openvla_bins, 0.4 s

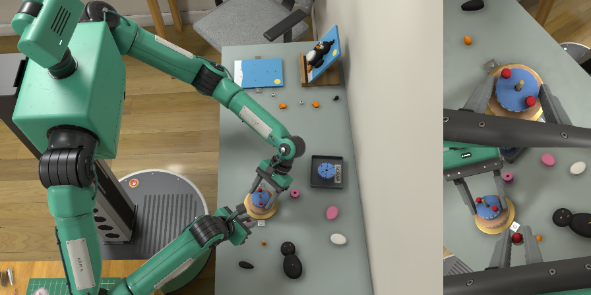R 84 223 1468, 59 -2 81, 63 63 -45, 17. L 129 165 1597, -41 79 45, -66 -60 45, 65. Base. Camera 1521, -11 -50 -86

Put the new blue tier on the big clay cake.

128 128 128 128 128 128 0 129 125 127 128 128 128 168 128 128 128
